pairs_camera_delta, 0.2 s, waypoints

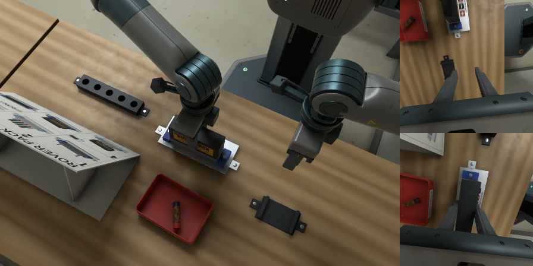R -7 9 884, -1 42 91, 45 -81 38, 40. L 203 44 765, -1 43 90, 45 -81 38, 48. Camera 879, 1 -42 -91

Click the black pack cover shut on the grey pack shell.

R: position x=+0 y=+1 z=+2 rotation rx=-0.1 ry=-0.3 rz=+0.1 grip=-10 | L: position x=-1 y=+1 z=+0 rotation rx=+0.1 ry=+0.1 rz=-0.1
